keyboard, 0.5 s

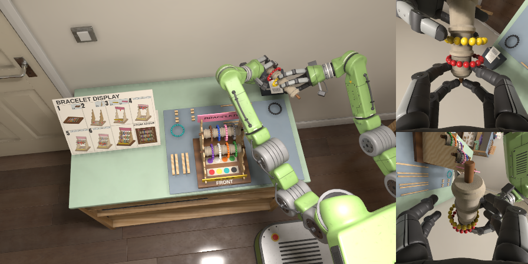R 350 1105 713, -89 45 -8, -41 -87 -29, 89, tips 19 -53 147, 18 52 147, -18 53 147, -18 -53 147. L 288 1094 781, 69 50 52, -41 86 -30, 29, tips 19 21 147, 18 -24 146, -18 -10 144, -18 8 144. Base. Camera 1474, 1 91 42, 100 -1 0

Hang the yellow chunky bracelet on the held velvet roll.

R> d62 r21 w6 e1 x10 thumb 0 6 0 index 0 -4 0 middle 0 -5 0 ring 0 4 0 L> x15
